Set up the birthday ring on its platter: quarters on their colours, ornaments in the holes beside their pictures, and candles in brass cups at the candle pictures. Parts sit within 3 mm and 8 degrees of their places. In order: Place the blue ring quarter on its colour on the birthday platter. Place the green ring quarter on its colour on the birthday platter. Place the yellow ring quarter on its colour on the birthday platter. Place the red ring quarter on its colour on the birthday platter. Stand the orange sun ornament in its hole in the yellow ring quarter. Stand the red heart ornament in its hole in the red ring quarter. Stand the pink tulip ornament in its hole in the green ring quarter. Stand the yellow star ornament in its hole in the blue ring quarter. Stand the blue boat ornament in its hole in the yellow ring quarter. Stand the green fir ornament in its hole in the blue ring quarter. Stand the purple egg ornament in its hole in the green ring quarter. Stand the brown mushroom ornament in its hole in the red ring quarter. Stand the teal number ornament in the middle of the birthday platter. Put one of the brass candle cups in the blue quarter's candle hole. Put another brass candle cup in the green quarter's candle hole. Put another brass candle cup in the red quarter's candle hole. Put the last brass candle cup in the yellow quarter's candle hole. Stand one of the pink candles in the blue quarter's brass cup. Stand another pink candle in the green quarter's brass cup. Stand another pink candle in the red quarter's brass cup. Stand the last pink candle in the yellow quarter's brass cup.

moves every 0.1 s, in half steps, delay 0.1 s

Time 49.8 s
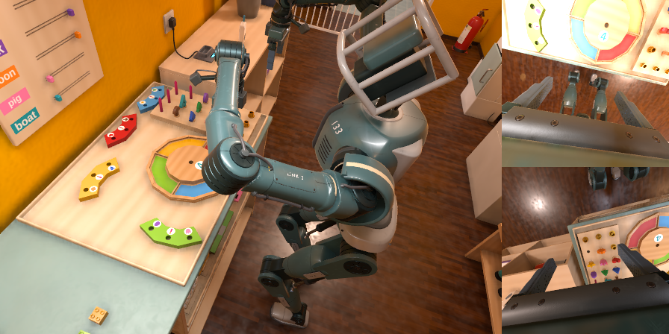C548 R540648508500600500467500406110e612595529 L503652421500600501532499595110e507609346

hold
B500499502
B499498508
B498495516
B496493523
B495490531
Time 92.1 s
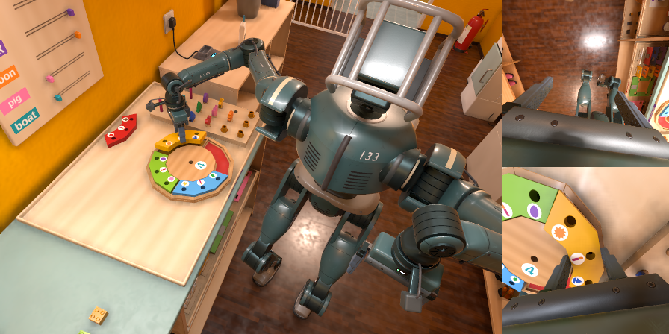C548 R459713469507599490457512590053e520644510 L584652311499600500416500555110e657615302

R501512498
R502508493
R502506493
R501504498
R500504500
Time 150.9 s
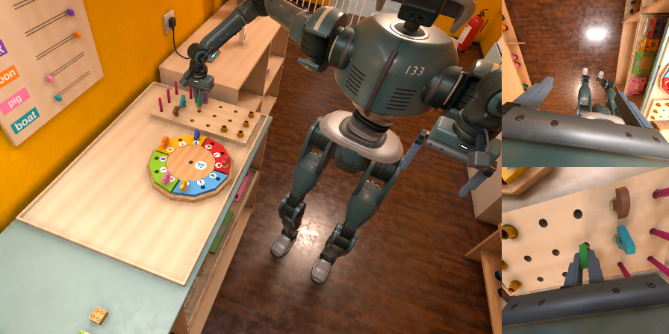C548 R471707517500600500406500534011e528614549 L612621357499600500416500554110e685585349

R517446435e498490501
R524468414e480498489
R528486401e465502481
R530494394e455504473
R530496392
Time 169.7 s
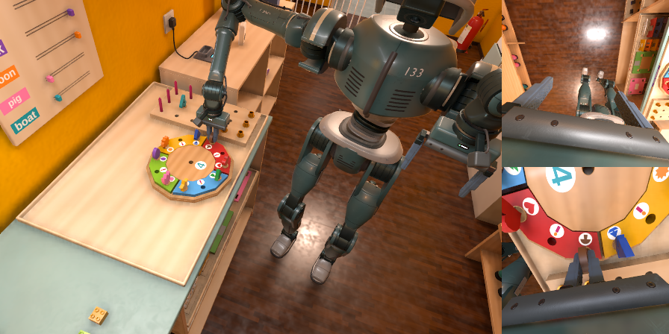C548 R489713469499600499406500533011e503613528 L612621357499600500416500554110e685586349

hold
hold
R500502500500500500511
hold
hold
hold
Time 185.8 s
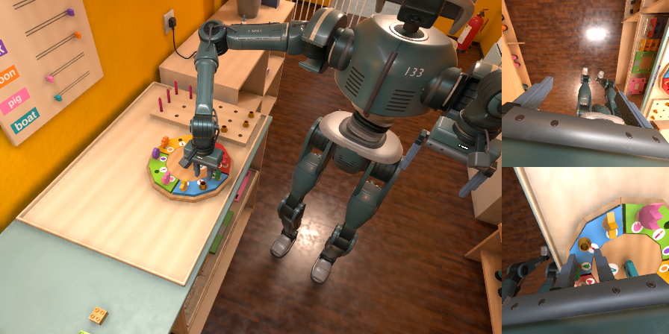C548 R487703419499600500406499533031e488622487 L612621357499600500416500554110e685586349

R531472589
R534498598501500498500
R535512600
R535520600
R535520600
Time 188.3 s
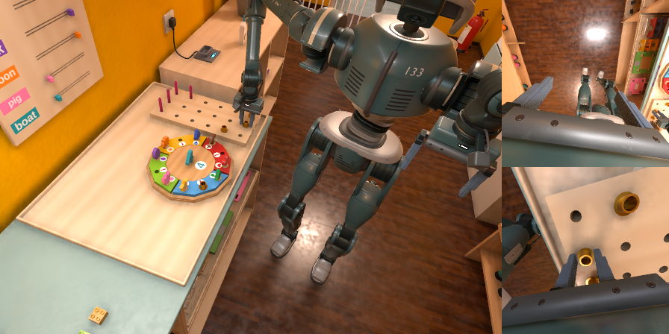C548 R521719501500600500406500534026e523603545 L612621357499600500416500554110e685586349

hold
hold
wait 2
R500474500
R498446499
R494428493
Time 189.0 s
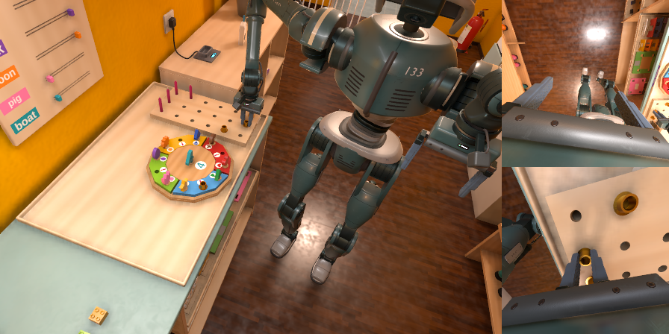C548 R520717501500600499406501534019e524601546 L612621357499600500416500554110e685586349

R485422485
R469430471
R453444459e498492494
R439466445e473522491
R429482433
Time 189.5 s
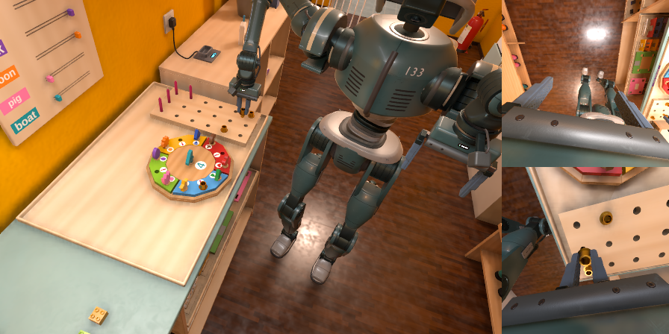C548 R514698495500600500406501534019e530591547 L612621357499600500416500554110e685586349

R424492428
R421496427501500502500
R421498427
R421498427
R421498427
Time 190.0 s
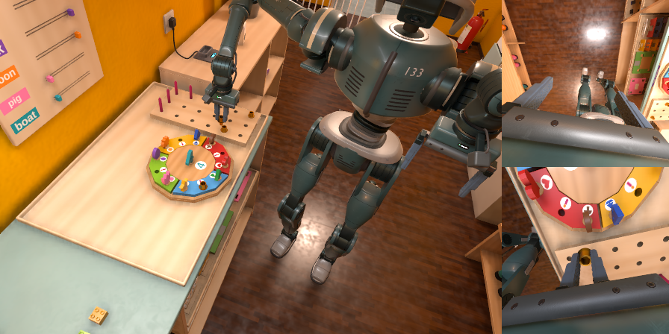C548 R494695476500600500406500534019e513602538 L612621357499600500416500554110e685586349

R421498427
R421496427
R421496427
R422498429
R422498429
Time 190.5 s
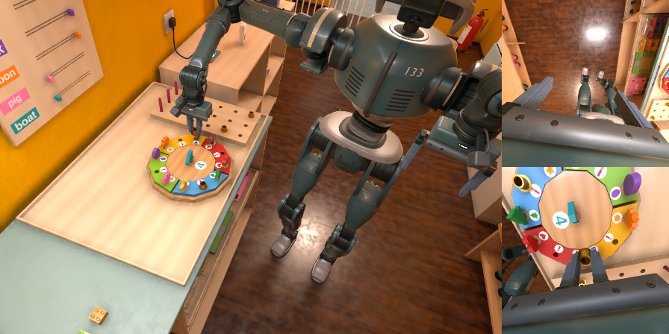C548 R473694456501600500406501533019e499612521 L612621357499600500416500554110e685586349

R421496427501500502500e464528419
R422498429e469524411
R422508431e476526409
R430524437e482526405
R453546457e492526429
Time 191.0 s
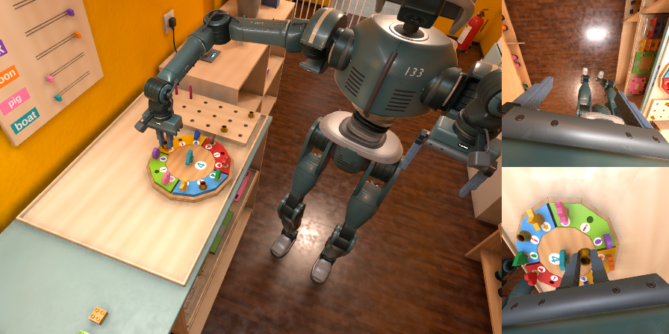C548 R452694437501600500406501533019e490621498 L612621357499600500416500554110e685586349

R476554480
R491540496
hold
hold
hold
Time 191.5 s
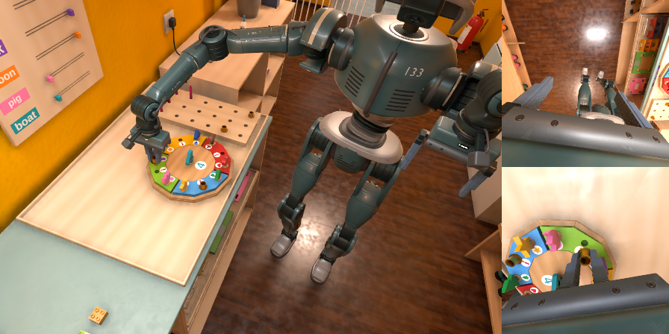C548 R445703430500600500406500533019e489626487 L612621357499600500416500554110e685586349

hold
R499516496
R500530492
R500532494
R499526498
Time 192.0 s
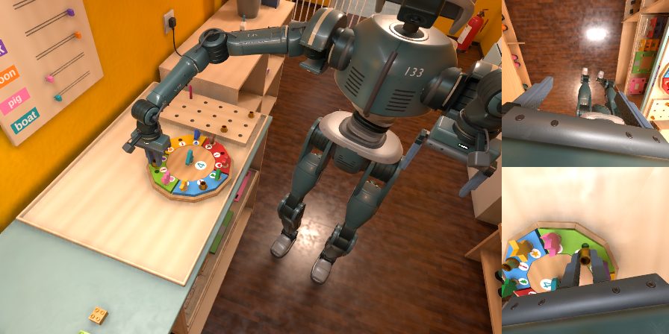C548 R445707429500600500406500534019e489627485 L612621357499600500416500554110e685586349

R502524499
R500524500
R500524500
R501522502
R500514500
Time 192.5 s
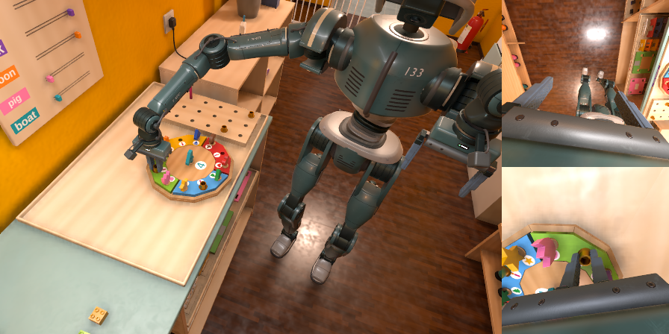C548 R445714429500600500406500534019e490630482 L612621357499600500416500554110e685586349

hold
hold
hold
R500500500500500500512
hold
hold
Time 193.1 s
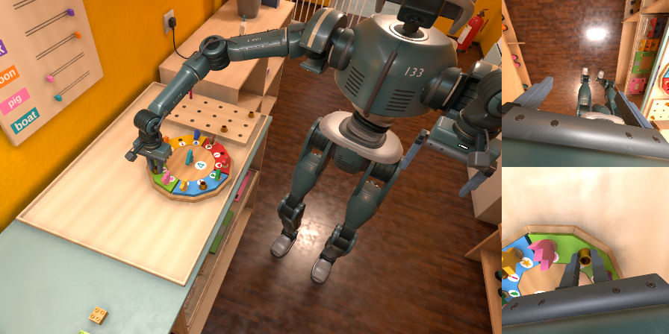C548 R445715429500600500406500534025e490631482 L612621357499600500416500554110e685586349

hold
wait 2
R501468502
R505436505
R518418520
R536420538500500500509
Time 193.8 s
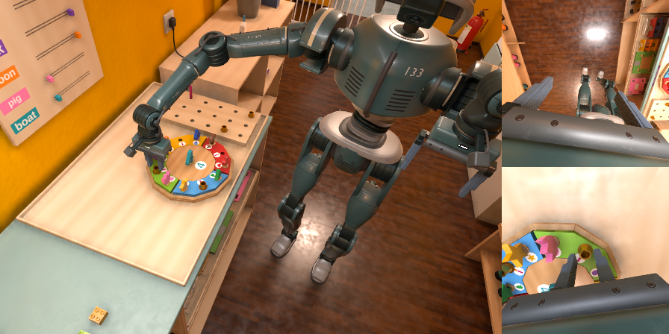C548 R445708430500600500406500534031e489628485 L612621357499600500416500554110e685586349

R554442559
R569474574
R575498583
R577508582
R578512584
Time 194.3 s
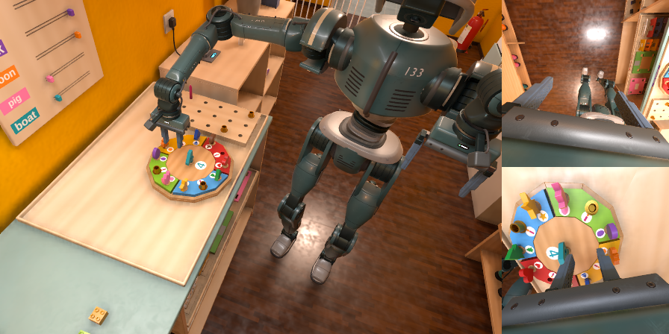C548 R460696446499600500406499533040e493618509 L612621357499600500416500554110e685586349

R578514584
R577514582
R577512582
R577510582e553464562
R577510582
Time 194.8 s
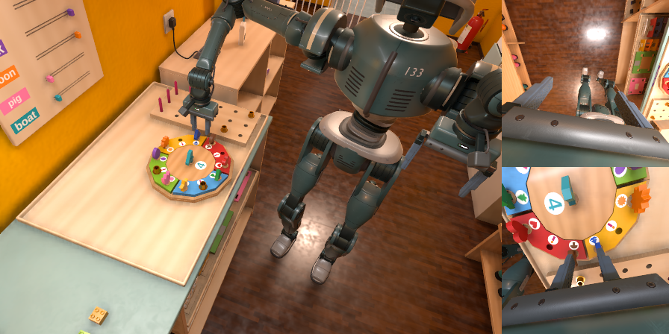C548 R481700468499600500406499533040e504607529 L612621357499600500416500554110e685586349

R577512580
R577512582499500498500
R577512582
R575512583e557458532
R575510583e558464527
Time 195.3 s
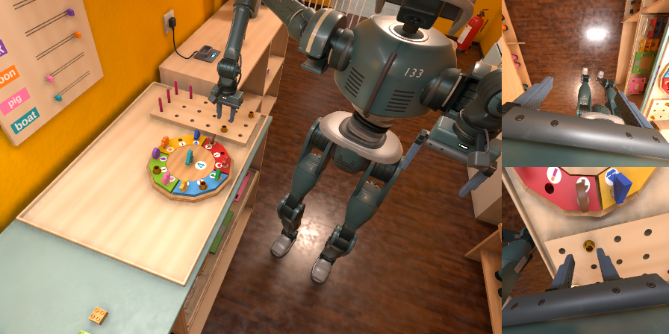C548 R502703490500600500406500534040e519595541 L612621357499600500416500554110e685586349

R575510581e554464520
R572512577e551468517
R565514569e546480516
R550528552e529504515
R533544536e510530514
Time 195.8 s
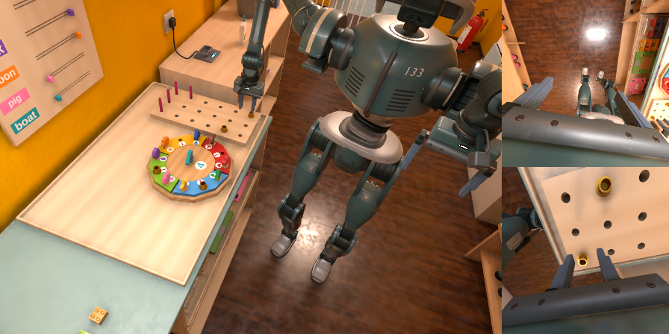C548 R521707511499600500406500534040e534587547 L612621357499600500416500554110e685586349

R516554518e496546514
R506552507e486550508
R501534502e488534503
Re496512501
R500500500
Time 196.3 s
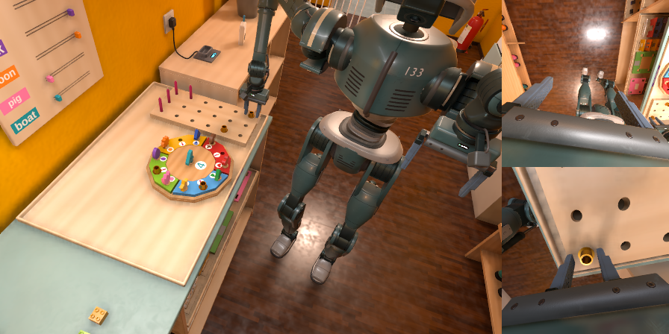C548 R526719516500600500406500534040e534597550 L612621357499600500416500554110e685586349

hold
R500500500499500498460
hold
hold
hold
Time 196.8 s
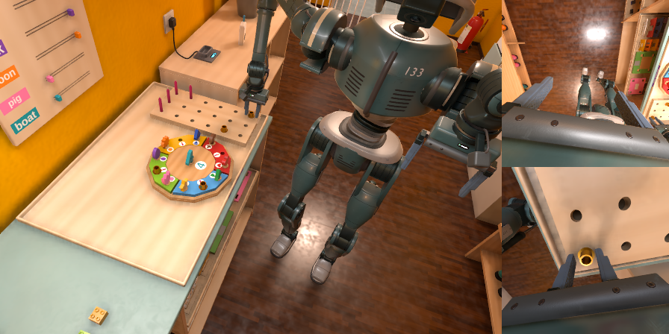C548 R526719516501600500406501534031e533597550 L612621357499600500416500554110e685586349

hold
hold
hold
hold
R500474500
R497446497
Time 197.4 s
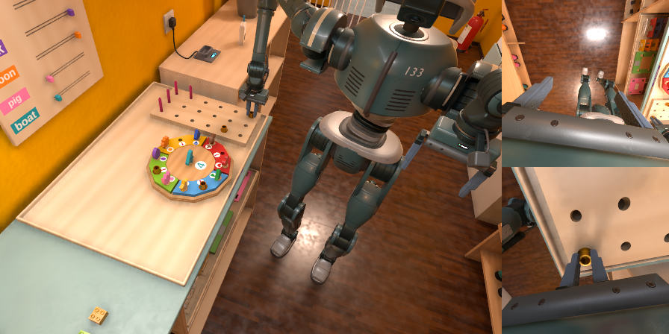C548 R526718516500600500406501534019e533597550 L612621357499600500416500554110e685586349

R488432487
R473432472
R451452453
R433476434e463510486
R433492419
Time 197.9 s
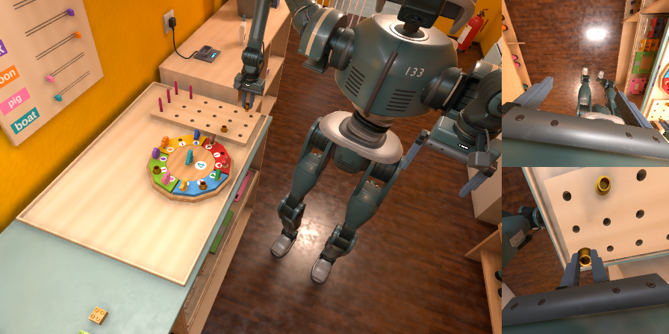C548 R518703509501600500406501534019e533583545 L613621357499600500416500554110e685586349

R443494410501500502500
R460496401
R469496397
R474494395
R477494396
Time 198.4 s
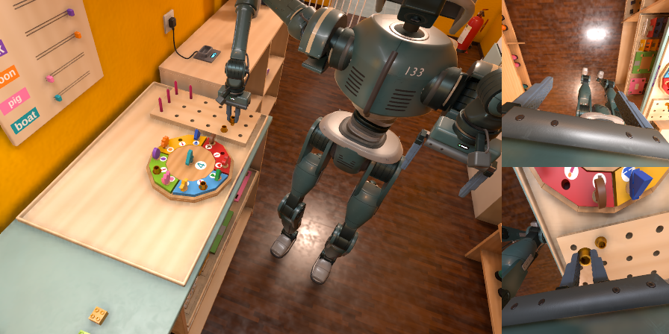C548 R506701483500600500406500534019e517595540 L612621357499600500416500554110e685586349

R477496396
R478498400
R483510419
R489520445
R494516473
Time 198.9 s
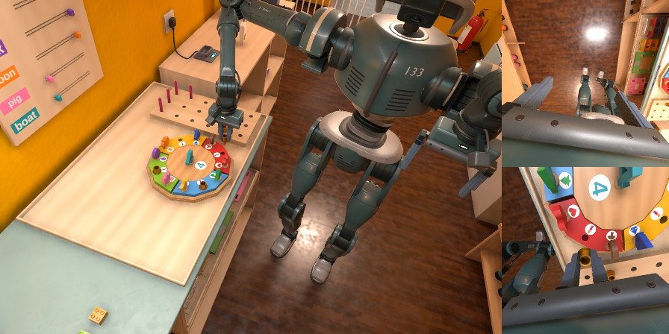C548 R501702458501600500406500533019e501610525 L612621357499600500416500554110e685586349

R498506492
hold
hold
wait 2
R501500502
hold
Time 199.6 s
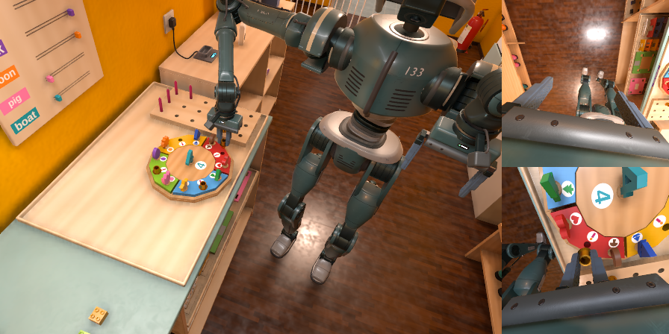C548 R500703456500600500406500533019e499612522 L612621357499600500416500554110e685586349

hold
hold
R497518503
R495534505
R495534504
R498528501
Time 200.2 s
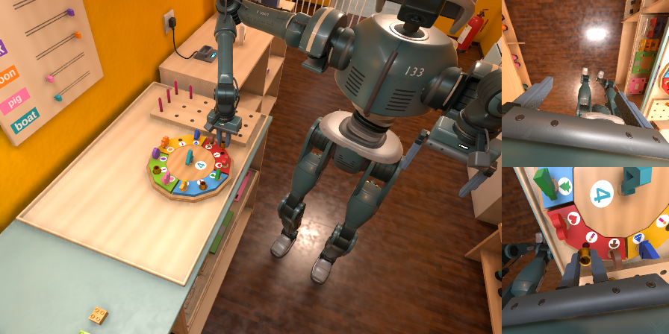C548 R500707457500600500406500534019e499613521 L612621357499600500416500554110e685586349

R500524500
R500524500499500502500
R500524500
R500524500500500500500
R499514498
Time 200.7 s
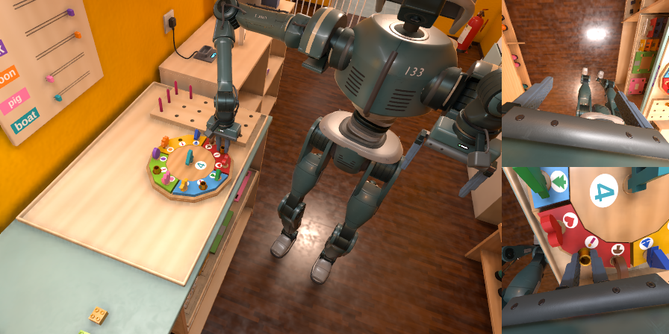C548 R499714457499600500406499534019e497616519 L612621357499600500416500554110e685586349

hold
hold
R500500500500500500512
hold
hold
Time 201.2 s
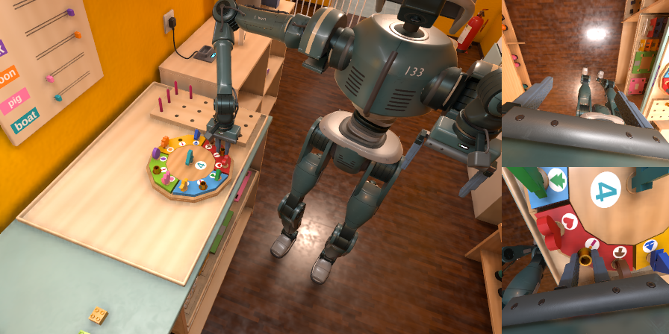C548 R499716457500600500406500534027e497617518 L612621357499600500416500554110e685586349

hold
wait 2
R500476500
R499450502
R499428511
R499422525500500500509
